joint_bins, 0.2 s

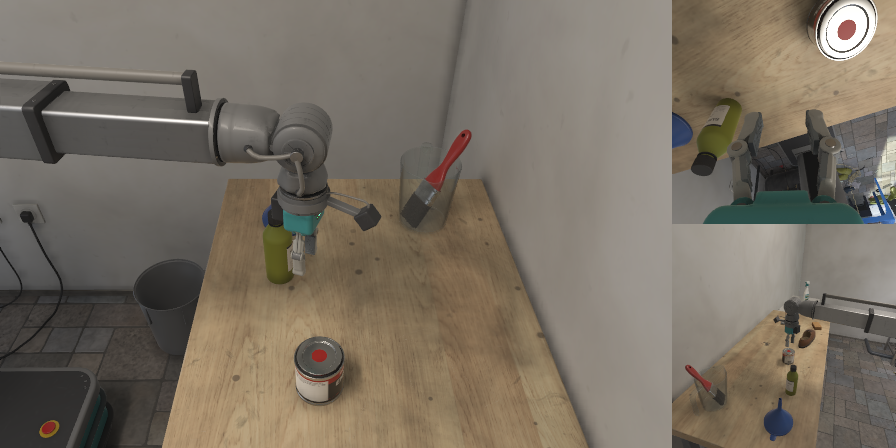R joints 7 187 187 -2 -90 12, 897 -108 181, -1 -4 -100, -32 -95 4, 36. Torso joints 737. Camera 925 -652 702, 2 76 -64, 100 -2 1

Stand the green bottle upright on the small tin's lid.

118 120 120 129 129 138 207 128
